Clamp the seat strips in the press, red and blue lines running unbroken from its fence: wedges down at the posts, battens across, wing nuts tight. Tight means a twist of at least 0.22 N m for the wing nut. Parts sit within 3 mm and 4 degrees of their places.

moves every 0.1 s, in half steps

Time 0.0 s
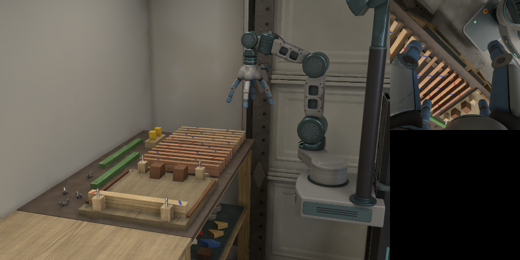C517 R559604705500600500470500405160t500407658i593500658m500593658r407500658e622563678

hold
Ri503500499r497500499
Ri511500495r489500495
Ri518500490r482500490
Ri521500487r479500487
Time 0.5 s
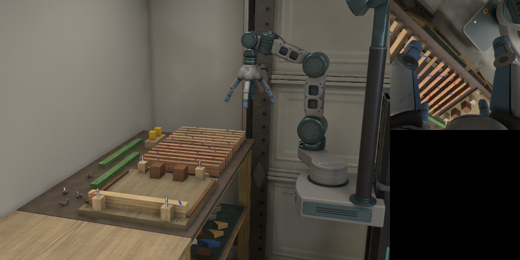C517 R559604705500600500470500405160t500407658i605500652m500593658r395500652e622563678

hold
Ri513500491r487500491
Ri508500494r492500494
Ri507500494r493500494
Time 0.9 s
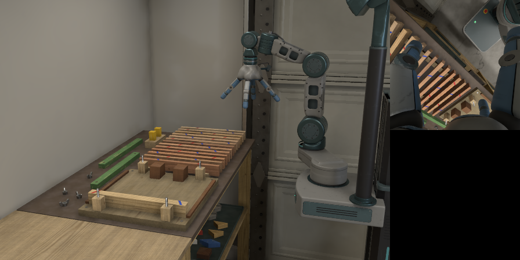C517 R559604705500600500470500405160t500407658i621500641m500593658r379500641e622563678

Ri504500496r496500496
R500494500
R500480500e500482500
R500464500e500464500
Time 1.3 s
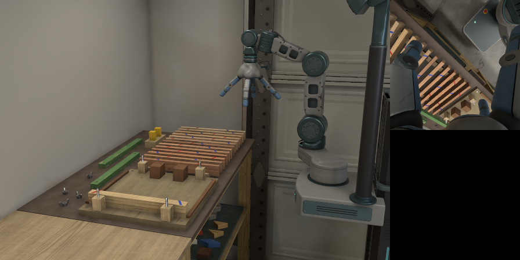C517 R559601705500600500470500405160t500407658i624500638m500593658r376500638e622562678

R500456500e500454500
R500458500e500456500
R500468500e503462499
hold
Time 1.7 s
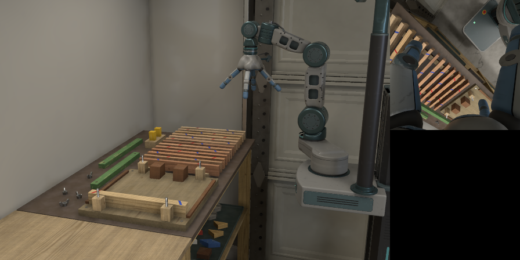C517 R559593705500600500470500405160t500407658i624500638m500593658r376500638e622552678

hold
hold
hold
hold
R494498491501492498500t500506500m500494500
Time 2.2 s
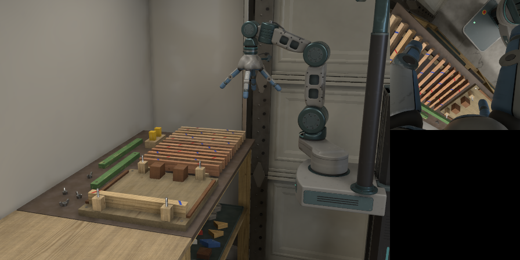C517 R559594705500600500470500405160t500407658i624500638m500593658r376500638e622552678

R485496483503482495500t500512500m500488500
R478496472507474493500t500512500
R474496467507468493500t500511499m500489499
R472496463507466493500t500511500m500489500
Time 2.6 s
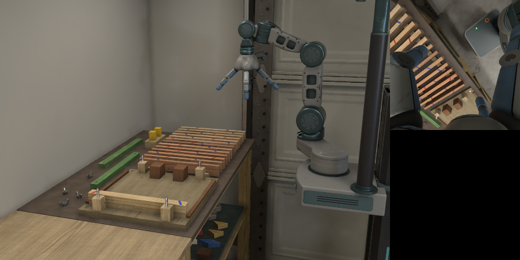C517 R555593700504600505487505401142t500420658i624500638m500581658r376500638e618552678

R472496463507466490500t500511500m500489500
R472496463507466490500t500512500m500488500
R472496466506468492500t500503500m500495500
R478496472505474493500t500516499i498500502m500475499r503500503
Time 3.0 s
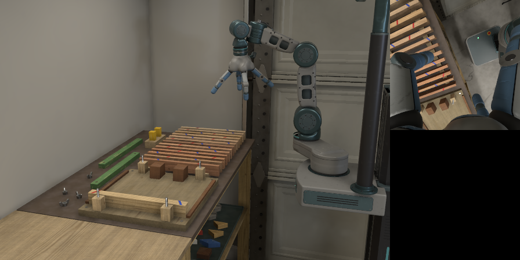C517 R549592693508599512512511401117t500433658i624500638m500569658r376500638e610552677

R485498480503480495500t500503500i500500499m500496500r500500501
R491498489502488497500t500519498i498500502m500473497r503500503
Rt500495500i501500499m500507500r499500499
R500500500500500500500r499500499
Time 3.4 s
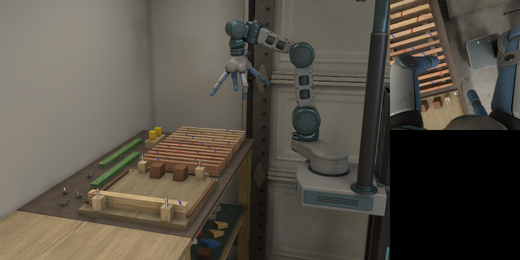C517 R547591690510598515522512403086t500446657i623500639m500550657r378500640e607552677

Rr498500498
hold
B499500499
B492500490
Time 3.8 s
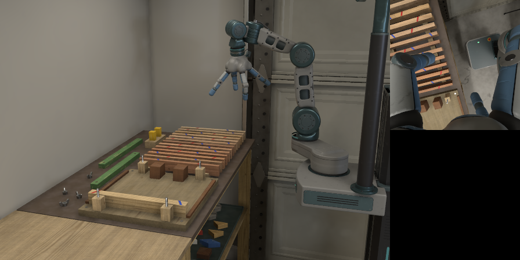C517 R547591690509598515522512403109t500436657i624500638m500564658r376500638e607552677

B478500475
B463501457
R510498500 B451503443
B445503436
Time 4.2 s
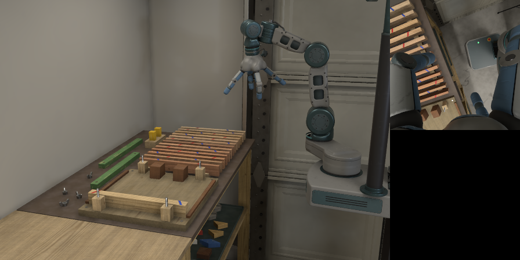C517 R568592696511598513510512401109t500436657i624500638m500564658r376500638e626552676

B445503439
R498498499 B450503445
B459502453
B472501470
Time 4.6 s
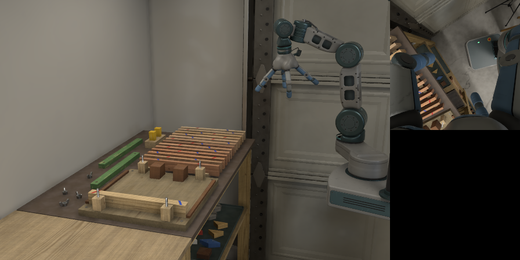C517 R601591700513599511493512401109t500436657i624500638m500564658r376500638e654552670

R496502499 B487501487
R493502500 B504500491
R494502501 B521500481
B536499465
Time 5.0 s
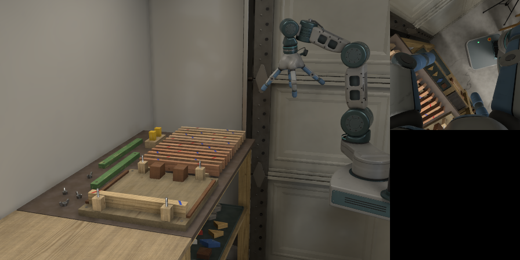C517 R604591703513598511489513401109t500436657i624500638m500564658r376500638e656552671

B547498451
R499502504 B554497442
B558497440
B557497443
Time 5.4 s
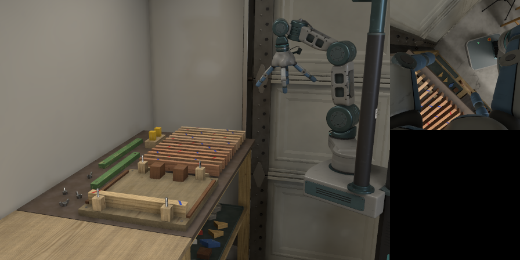C517 R602592729515598508473512405109t500436657i624500638m500564658r376500638e648552688

B551498449
B541498459
B528499472
B514500488
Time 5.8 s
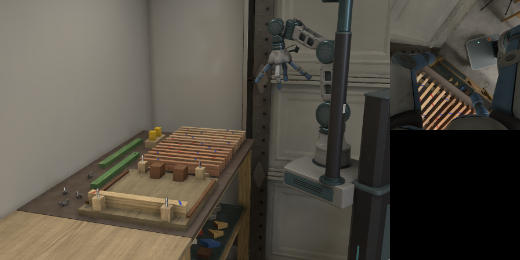C517 R603592748516598506461512409109t500436657i624500638m500564658r376500638e644552703

R501498496 B506500505
B509500519
B517500534
R493502503 B526501547
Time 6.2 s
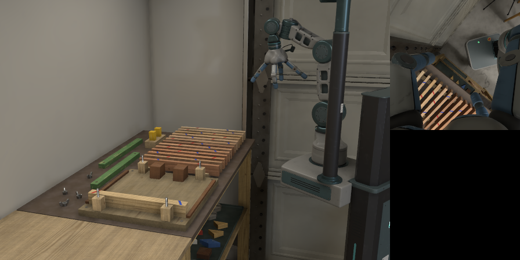C517 R598591750516599507463512408109t500436657i624500638m500564658r376500638e638552707

B532502557
B537502565
B540502569
B542503572
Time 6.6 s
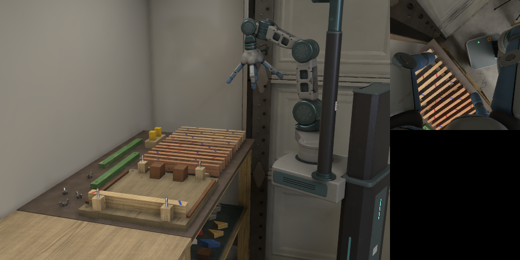C517 R566592751514599510483512402109t500436657i624500638m500564658r376500638e616552716

R498500499 B541503573
B539503569
B536502561
B531502552
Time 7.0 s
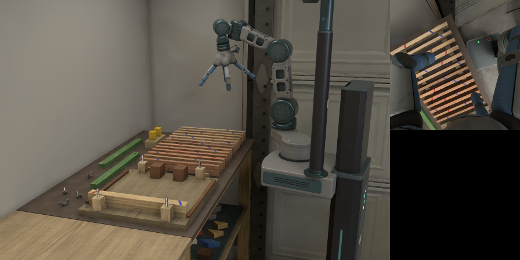C517 R534592744512598513504512401109t500436657i624500638m500564658r376500638e591552721

B524501541
B517501529
R504498501 B509500514
hold
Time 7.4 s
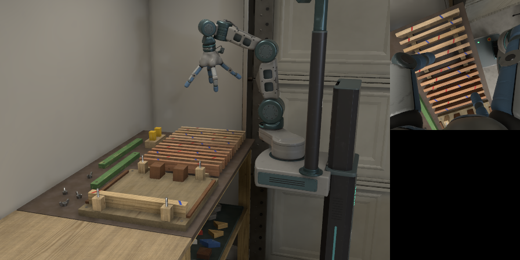C517 R520592739511598514514512402109t500436657i624500638m500564658r376500638e579552721

hold
hold
hold
hold
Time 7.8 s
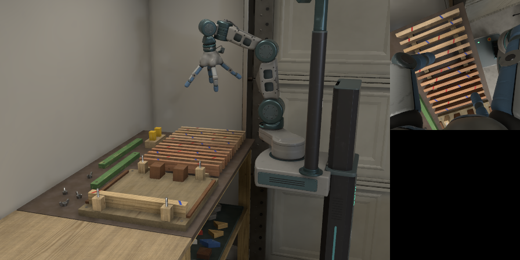C517 R521591740511598514513512402109t500436657i624500638m500564658r376500638e579552721

hold
R484508481495498504500
R464516460489494505500
R446522441484490509500
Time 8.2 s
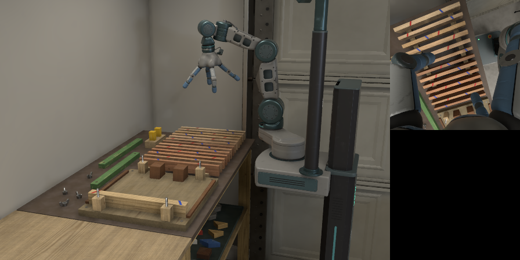C517 R517593735509599510515509402109t500436657i624500638m500564658r376500638e578552721

R438528432482490512500
R441528434482490512500
R443524441483490510500
R446522445484490509500e458508490
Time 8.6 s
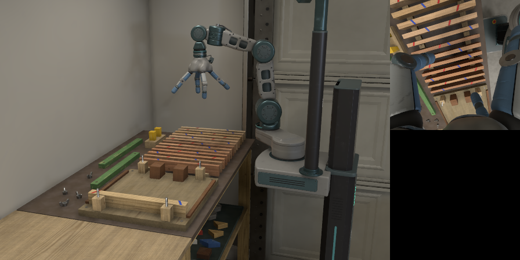C517 R505599722501600498522497403109t500436657i624500638m500564658r376500638e573552718

R447522443486492510500e444520490
R451524444485492511500e438534484
R446526438482492512500e428548477
R437530429480490511500
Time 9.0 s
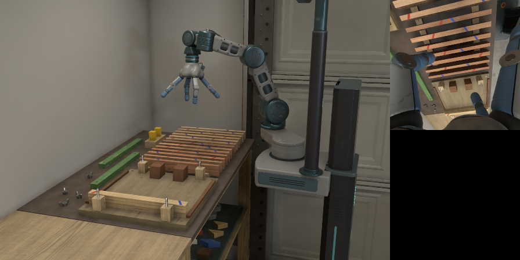C517 R493604709494599486529488405109t500436657i624500638m500564658r376500638e560559714

R430532425480488511500
R432532426479488512500
R443526438482492512500e444584478
R456518455486494510500e463574487
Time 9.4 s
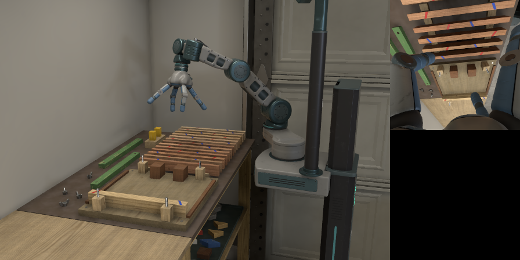C517 R480610695489596473537479410109t500436657i624500638m500564658r376500638e544574709

R477510477e476546493
R491502492496498502500e491518499
R498500499e497502501
Re497498501
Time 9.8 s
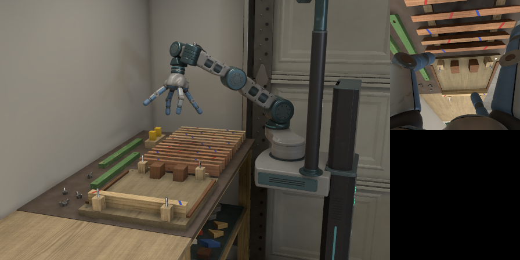C517 R476612690487594469540476412109t500436657i624500638m500564658r376500638e541580708

hold
R502500501t500504500m500497500
R509508516502506497500t500512500m500489500
R516518533507512493500t500512500
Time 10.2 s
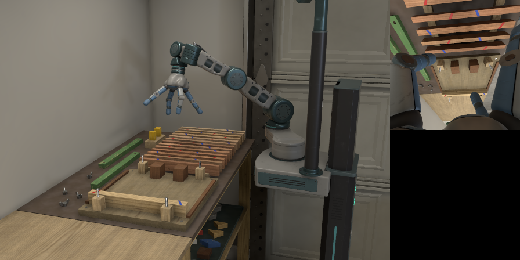C517 R476612691487594469540476411106t500438657i624500638m500563658r376500638e542579708

R526530554512518489500t500512500m500489500
R532540569516524487500t500512500m500488499
R538546575517526485500t500512500m500488499
R538546575519526484500t500512500m500488500
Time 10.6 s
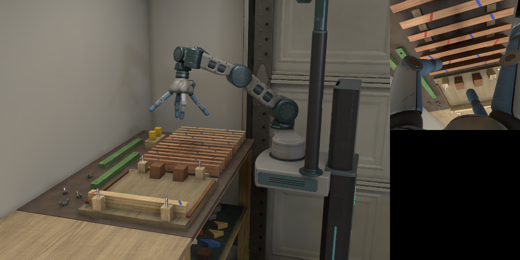C517 R483620705492598481522483404072t500456657i624500638m500547657r376500638e548577711

R537546577519526484500t500512500m500488500
R535546576517526483500t500512500m500488500
R535546576517526483500t500512500m500488500
R537546577519526484500t500512500m500488500
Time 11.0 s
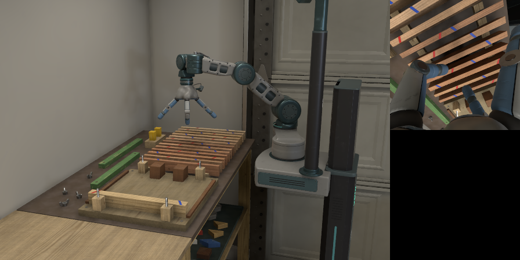C517 R491630721502600493501493400044t500470658i624500638m500533657r376500638e552575715

R538548575519526484500t500505500m500488500
R537546577519526484500t500505500m500495500
R535546576519524484500m500495500
R535546573517524485500t500507497i499500500m500491496r501500501
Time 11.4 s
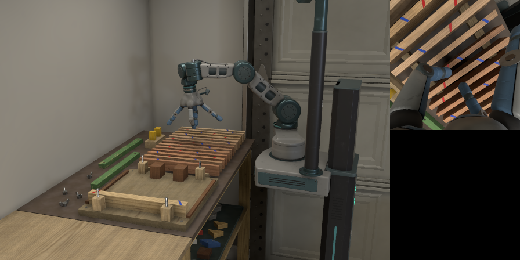C517 R499640738513599505483507402027t500478658i624500638m500524658r376500638e553575719

R530538562515522489500t500501500i500500499m500498500r499500500
R523528548511516491500t500507497i499500501m500490496r502500502
R513516526507508493500t500498502i501500499m500502502r499500500
Rt500498501
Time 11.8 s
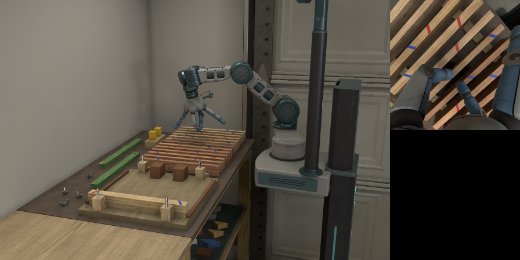C517 R504646748521597510472516405015t500483656i623500638m500517655r376500639e551576722

hold
hold
R500514500496500509500
R500530500490500518500
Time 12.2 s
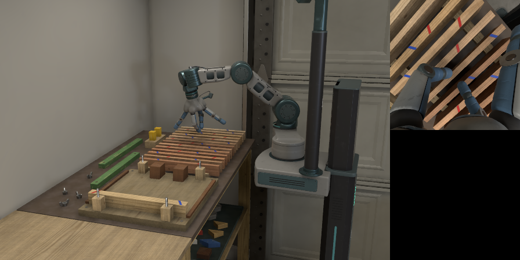C517 R504647748520598510471516405022t500479657i624500638m500520658r376500638e553578722

R503542502487502525500
R502550501485500529500
R501552498487500522500
R502548497493500514500
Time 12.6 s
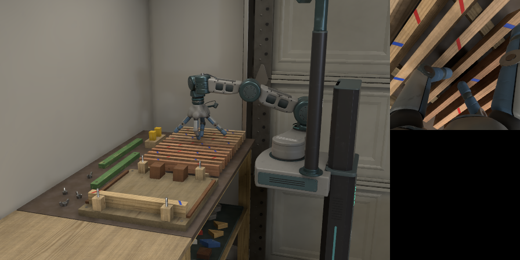C517 R505657748503600501469502405022t500479657i624500638m500521658r376500638e562598722

R499540497
R500532500
R500516500499500502500
R500506500
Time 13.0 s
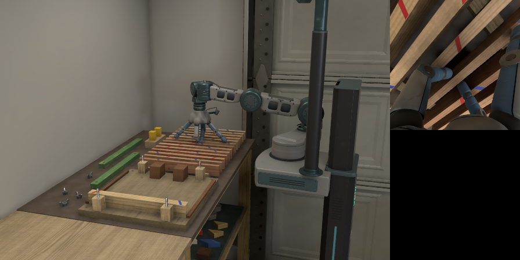C517 R504664748500600500469500405022t500480657i624500638m500520658r376500638e563607721

hold
Rt500505500m500495500
hold
Rt500505500m500495500
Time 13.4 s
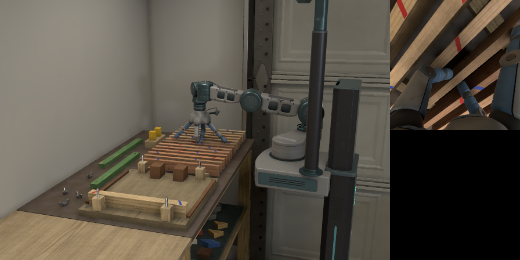C517 R504664748500600500469500405016t500483658i624500638m500518658r376500638e563608721

R500500500t500499500m500495500
Rt500505497i499500501m500491495r501500501
Rt500516491i496500503m500477486r504500503
Rt500526484i493500506m500466475r507500506
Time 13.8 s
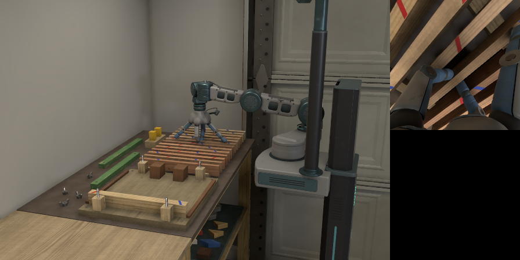C517 R504664748500600500469500405012t500483657i623500639m500514657r377500639e563608721

Rt500527483m500464472
R500494500i493500505r507500505
R500476500i493500505r507500505
R500454500i493500505r507500505
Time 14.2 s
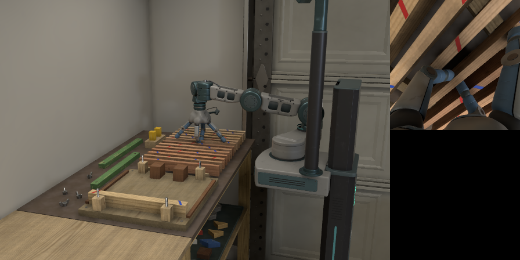C517 R504662748500600500469500405010t500485656i621500641m500514657r380500641e563606721

R500428500t500525484r507500505
R500408500
R497396491
R493398478
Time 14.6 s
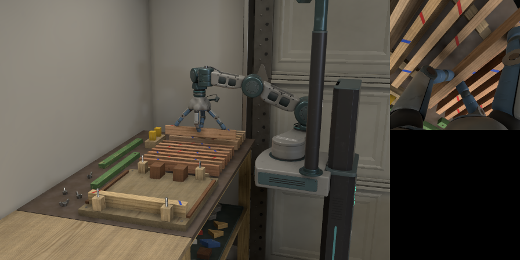C517 R504644747500600500469500405010t500485656i620500641m500514657r380500641e565588722

R482428446
R472462415e483464469
R465488393499500502500e472492456
R464498390
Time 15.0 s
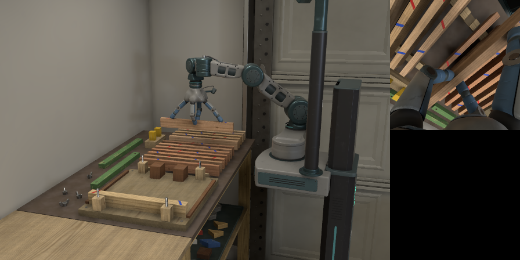C517 R499634732499600500469499405010t500485656i620500641m500514657r380500641e562579716

R466502391
R467504394499498502500
R467504394
R467502394497500501500
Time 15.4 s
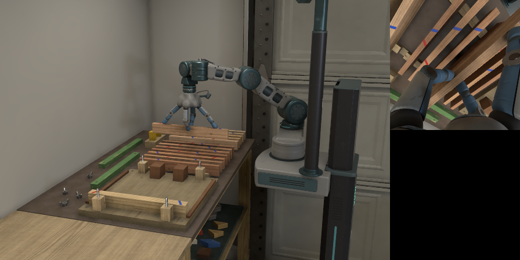C517 R492635712498600499469499405010t500485656i620500641m500514657r380500641e556580707

R465502393497500501500
R465502393
R466502391498500503500
R465502393
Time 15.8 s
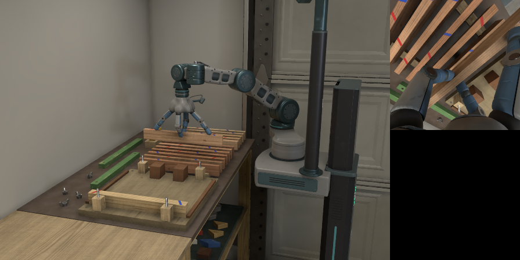C517 R484636686498600498469497405010t500485656i620500641m500514657r380500641e548581698

R467502394
R465502393499498502500
R465502393498498503500e452508440
R465502393
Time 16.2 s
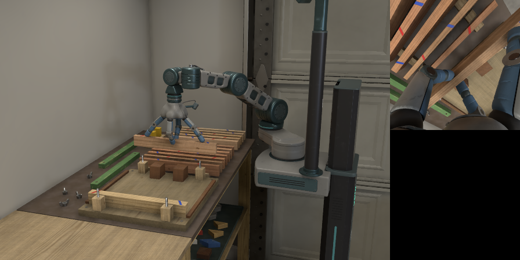C517 R477636663497600497469497405010t500485656i620500641m500514657r380500641e538583686

R466502391
R468502392498500503500
R468502392
R467502394
